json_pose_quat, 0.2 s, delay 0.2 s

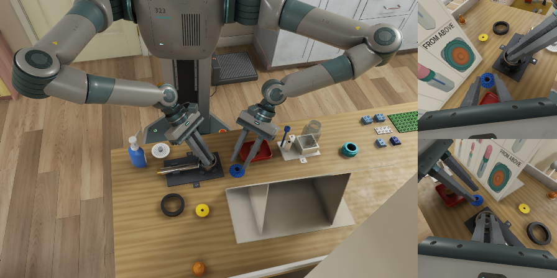R 501 110 54, 37 54 -76, 83 -56 0, 13. L 502 218 45, 49 -35 -80, -59 -81 0, 38. Camera 1078 101 933, -60 1 -80, -1 100 2
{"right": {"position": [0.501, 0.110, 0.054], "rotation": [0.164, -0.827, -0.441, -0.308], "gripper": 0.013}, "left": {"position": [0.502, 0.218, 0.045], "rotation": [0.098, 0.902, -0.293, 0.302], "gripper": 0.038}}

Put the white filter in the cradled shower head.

{"right": {"position": [0.502, 0.111, 0.053], "rotation": [0.161, -0.829, -0.441, -0.303], "gripper": 0.000}, "left": {"position": [0.503, 0.219, 0.044], "rotation": [0.099, 0.902, -0.293, 0.302]}}
